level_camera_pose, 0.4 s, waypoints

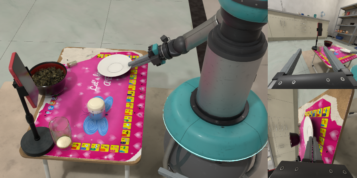R -10 779 956, -86 51 10, 50 86 -5, 1. L 42 580 295, -86 7 50, 48 -19 85, 80. Camera 1125, 0 69 72, 100 0 0
R497695489414551510550586495001 L511645324414507550548481585080

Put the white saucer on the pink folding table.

R498687484414550502550586499000 L510645324
